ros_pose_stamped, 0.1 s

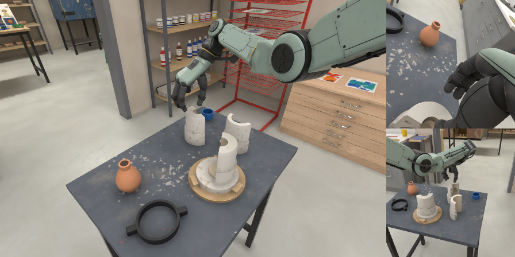R 709 -109 989, 0 0 -100, 24 97 0, 48, tips 19 23 148, 30 90 150, 8 90 149, -14 48 80. Base. Camera 211 344 1364, 59 -55 -59, -68 -74 1
pose: {position: {x: 0.7086, y: -0.1090, z: 0.9894}, orientation: {x: -0.123, y: -0.992, z: 0.001, w: 0.000}}
gripper: {position: 0.0479}
thumb: {thumb_x: 0.0194, thumb_y: 0.0228, thumb_z: 0.1484}
index: {index_x: 0.0304, index_y: 0.0896, index_z: 0.1498}
middle: {middle_x: 0.0078, middle_y: 0.0899, middle_z: 0.1493}
ring: {ring_x: -0.0137, ring_y: 0.0483, ring_z: 0.0800}
base: {forward: 0.0000, left: 0.0000, turn_left: 0.000}

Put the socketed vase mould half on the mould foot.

pose: {position: {x: 0.7095, y: -0.1096, z: 0.9782}, orientation: {x: -0.123, y: -0.992, z: 0.001, w: 0.000}}
gripper: {position: 0.0483}
thumb: {thumb_x: 0.0195, thumb_y: 0.0222, thumb_z: 0.1485}
index: {index_x: 0.0304, index_y: 0.0899, index_z: 0.1498}
middle: {middle_x: 0.0077, middle_y: 0.0902, middle_z: 0.1494}
ring: {ring_x: -0.0137, ring_y: 0.0484, ring_z: 0.0802}
